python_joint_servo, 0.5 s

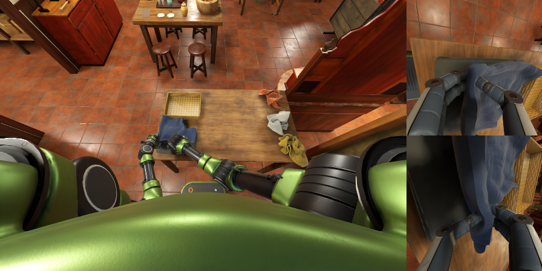R joints -52 18 58 2 -77 51, 452 151 884, 61 0 -79, 79 0 61, 2, tips 0 6 140, 12 25 145, -12 25 145. L joints 24 -15 90 52 -26 118, 458 328 884, 34 0 -94, 94 0 34, 2, tips 0 7 141, 12 -12 144, -12 -11 145. Torso joints 830. Base. Head 0 66. Camera 92 2 1813, 41 0 -91, 0 -100 0
right.servo_j([-0.908, 0.307, 1.014, 0.031, -1.347, 0.898])
right.gripper.move(0.002)
right.move_thumb(0.000, 0.006, 0.140)
right.move_index(0.012, 0.025, 0.145)
right.move_middle(-0.012, 0.025, 0.145)
left.servo_j([0.421, -0.266, 1.562, 0.916, -0.458, 2.059])
left.gripper.move(0.002)
left.move_thumb(0.000, 0.007, 0.141)
left.move_index(0.012, -0.012, 0.144)
left.move_middle(-0.012, -0.011, 0.145)
torso.move(0.830)
base.move(0.000, 0.000, 0.000)
head.move(0.000, 1.149)

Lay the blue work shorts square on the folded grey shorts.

right.servo_j([-0.951, 0.283, 0.984, 0.067, -1.320, 0.922])
right.gripper.move(0.000)
right.move_thumb(0.000, 0.028, 0.124)
right.move_index(0.012, 0.002, 0.137)
right.move_middle(-0.012, 0.001, 0.137)
left.servo_j([0.481, -0.315, 1.527, 1.102, -0.460, 1.831])
left.gripper.move(0.000)
left.move_thumb(0.000, -0.014, 0.127)
left.move_index(0.012, 0.008, 0.135)
left.move_middle(-0.012, 0.011, 0.134)
head.move(0.002, 1.149)
